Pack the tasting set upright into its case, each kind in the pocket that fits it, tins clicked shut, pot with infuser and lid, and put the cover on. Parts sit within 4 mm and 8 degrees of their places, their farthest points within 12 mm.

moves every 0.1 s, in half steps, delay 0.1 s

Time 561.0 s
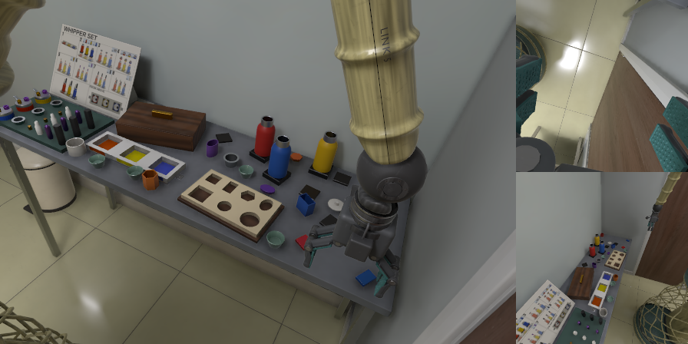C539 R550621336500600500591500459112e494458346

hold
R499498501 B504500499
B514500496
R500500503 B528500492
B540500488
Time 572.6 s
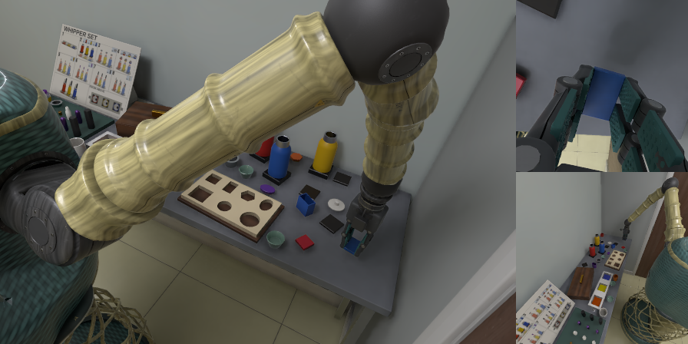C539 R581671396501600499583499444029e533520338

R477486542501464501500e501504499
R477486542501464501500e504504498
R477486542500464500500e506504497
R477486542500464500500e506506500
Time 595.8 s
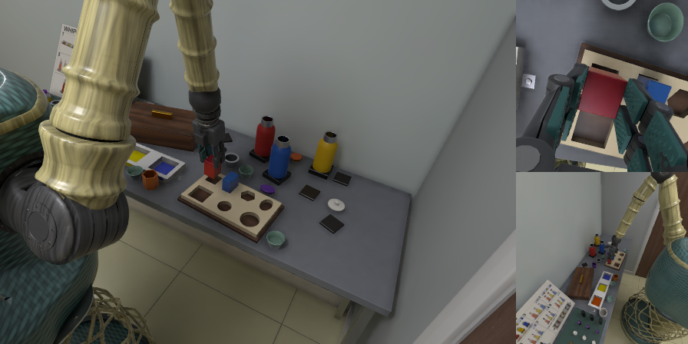C539 R481661460509598515586500449039e465494403

hold
hold
R500500500
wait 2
R503508500
R504516498501502499500
R504522498
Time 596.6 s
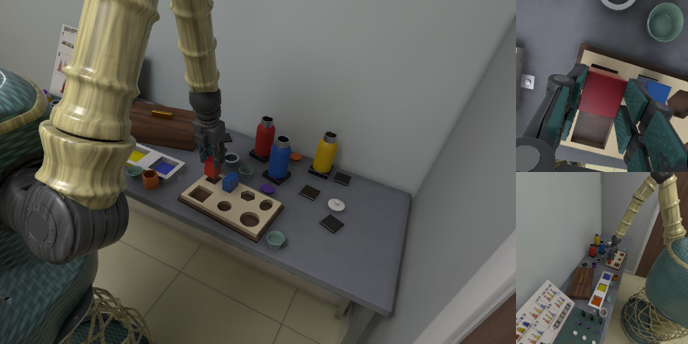C539 R482662460509598515586500449039e465495405

R501524499
R499522499
R499518499
R499516499
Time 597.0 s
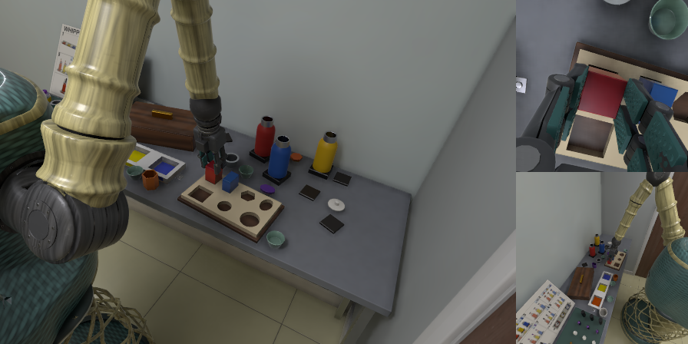C539 R482667459510598515585500448039e464498411

R499514501
hold
hold
hold
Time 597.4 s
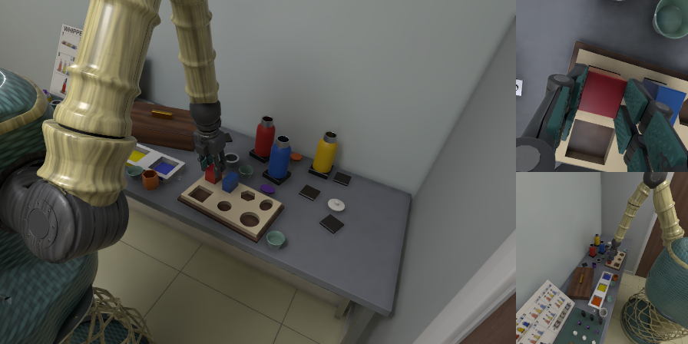C539 R482669460510598515585500448039e464499413

R499500499500500500528
hold
hold
hold
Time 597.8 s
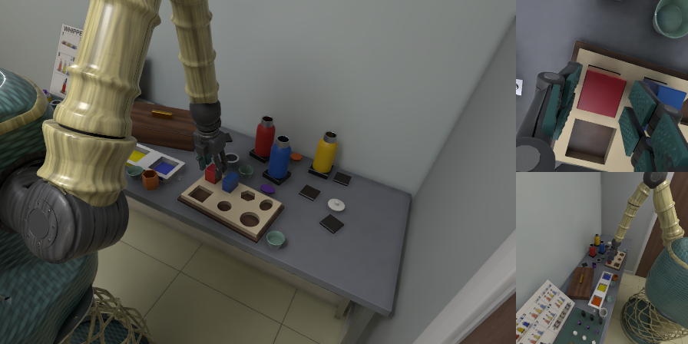C539 R482670460510598515585500448068e464499413

R500496500
R503488500
R508476500
R525462499500498500500
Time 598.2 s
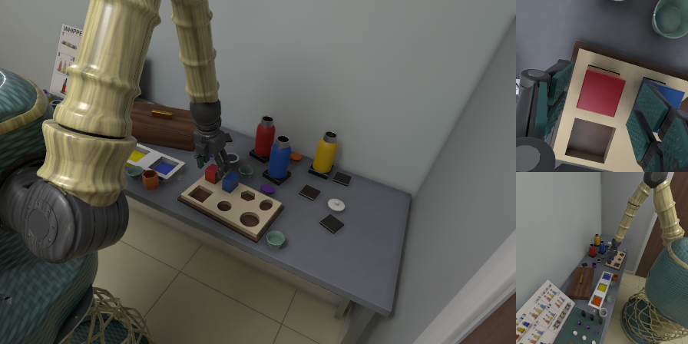C539 R483668459510598515585500448067e465497410

R545452496497498500500
R571454495493496502500
R590462494490494505500e614504423
R600482495489492506500
